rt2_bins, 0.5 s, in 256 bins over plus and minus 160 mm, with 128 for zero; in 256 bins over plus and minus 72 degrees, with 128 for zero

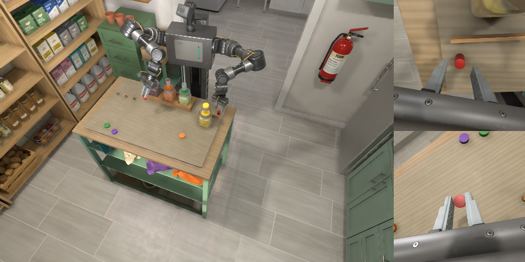R 587 -191 211, 50 -30 -81, -52 -86 -1, 21. L 472 308 71, 0 0 -100, -40 -92 0, 42. Base. Camera 1609 431 1341, -58 -15 -80, -24 97 -1

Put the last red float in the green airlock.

0 40 116 174 128 128 99 214 128 128 128 128 128 128 158 128 128 128
